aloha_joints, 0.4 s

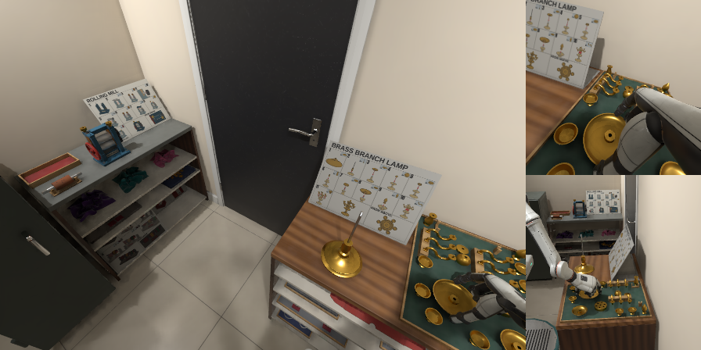R joints 37 34 115 70 42 -108, 582 -175 813, 2 37 -93, 100 -5 0, 80, tips 21 -4 177, 21 131 178, 9 64 89, -15 60 80, -31 59 72. Torso joints 517. Base. Camera 13 200 1591, 63 40 -66, 53 -85 0
[0.641, 0.593, 2.007, 1.222, 0.737, -1.888, 0.59, 0.021, -0.004, 0.177, 0.021, 0.131, 0.178, 0.009, 0.064, 0.089, -0.015, 0.060, 0.080, -0.031, 0.059, 0.072, 0.517, 0.000, 0.000, 0.000]

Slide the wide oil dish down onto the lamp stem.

[0.642, 0.581, 2.007, 1.205, 0.741, -1.871, 0.48, 0.021, 0.014, 0.179, 0.022, 0.115, 0.179, 0.009, 0.064, 0.089, -0.015, 0.061, 0.080, -0.030, 0.059, 0.072, 0.517, 0.000, 0.000, 0.000]
